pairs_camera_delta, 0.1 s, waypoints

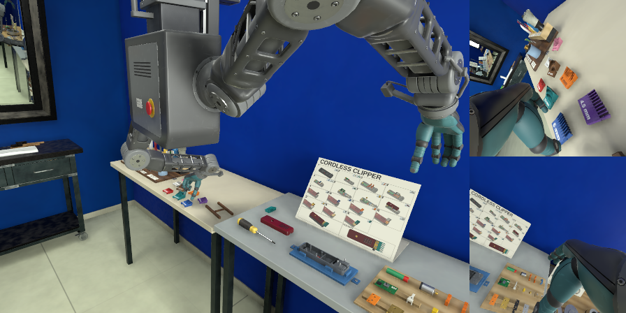R 435 16 648, -3 95 30, 83 -14 53, 96, tips 15 -12 123, 21 106 124, 4 106 125, -13 107 122. L -233 195 1447, -33 94 5, 61 26 -75, 38, tips 15 -10 124, 15 -83 125, 6 -43 74, -10 -40 66. Base. Camera 1534, 3 -95 -30

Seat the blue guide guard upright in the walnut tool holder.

R: position x=+0 y=+0 z=+0 | L: position x=-1 y=+7 z=+2 rotation rx=+0.1 ry=+0.1 rz=-0.4 grip=-1 thumb thumb_x=+0 thumb_y=+0 thumb_z=+0 middle middle_x=+0 middle_y=+0 middle_z=-1 ring ring_x=+0 ring_y=-1 ring_z=-1 | base forward=+0 left=+0 turn_left=+0.0
